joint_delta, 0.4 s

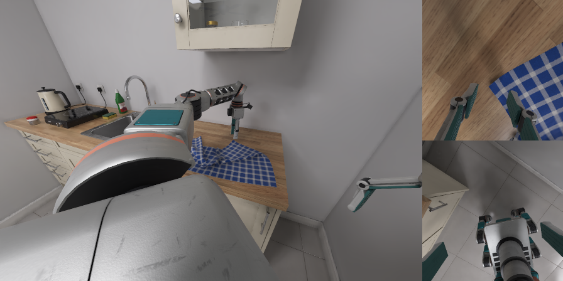R joints 118 5 -87 93 -102 115 -129, 417 44 1132, 0 0 -100, 0 -100 0, 144. L joints 102 66 -100 49 -123 112 -70, 543 737 972, 0 0 -100, -29 -96 0, 51. Torso joints 282. Camera 88 82 1392, 35 78 -51, 91 -41 0

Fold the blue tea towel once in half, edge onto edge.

R500500500499501500499501 L492488501475506491491500
